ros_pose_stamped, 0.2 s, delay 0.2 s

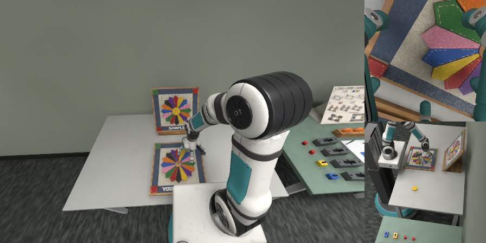R 396 108 74, 0 1 -100, 35 94 1, 133, tips 0 -74 147, 72 -24 147, 44 60 147, -44 61 147, -71 -23 147. Base. Camera 19 183 797, 66 -4 -75, -5 -100 0
pose: {position: {x: 0.3965, y: 0.1084, z: 0.0736}, orientation: {x: -0.176, y: -0.984, z: -0.003, w: 0.001}}
gripper: {position: 0.1329}
thumb: {thumb_x: 0.0000, thumb_y: -0.0738, thumb_z: 0.1470}
index: {index_x: 0.0716, index_y: -0.0236, index_z: 0.1472}
middle: {middle_x: 0.0438, middle_y: 0.0601, middle_z: 0.1470}
ring: {ring_x: -0.0441, ring_y: 0.0609, ring_z: 0.1473}
little: {little_x: -0.0715, little_y: -0.0231, little_z: 0.1467}
base: {forward: 0.0000, left: 0.0000, turn_left: 0.000}

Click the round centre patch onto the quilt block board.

pose: {position: {x: 0.3906, y: 0.0136, z: 0.0744}, orientation: {x: -0.238, y: -0.971, z: 0.001, w: 0.001}}
gripper: {position: 0.1076}
thumb: {thumb_x: 0.0000, thumb_y: -0.0654, thumb_z: 0.1470}
index: {index_x: 0.0556, index_y: -0.0178, index_z: 0.1472}
middle: {middle_x: 0.0332, middle_y: 0.0459, middle_z: 0.1470}
ring: {ring_x: -0.0346, ring_y: 0.0481, ring_z: 0.1472}
little: {little_x: -0.0539, little_y: -0.0171, little_z: 0.1467}
base: {forward: -0.0001, left: -0.0001, turn_left: 0.000}
